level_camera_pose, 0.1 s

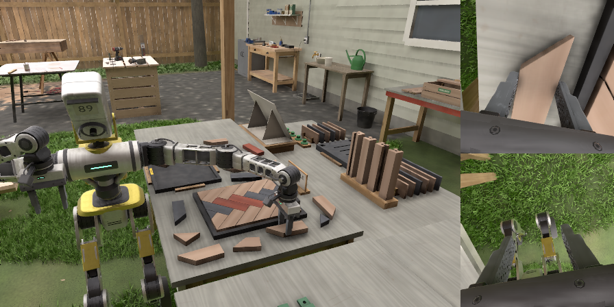R -522 512 774, 0 100 0, -94 0 -34, 60. L 193 713 939, 0 100 0, -30 0 95, 48. Base. Camera 749, 0 41 91, 100 1 0
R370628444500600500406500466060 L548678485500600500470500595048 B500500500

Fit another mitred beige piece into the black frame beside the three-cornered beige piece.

R369628444 L547671486501600500465500594038
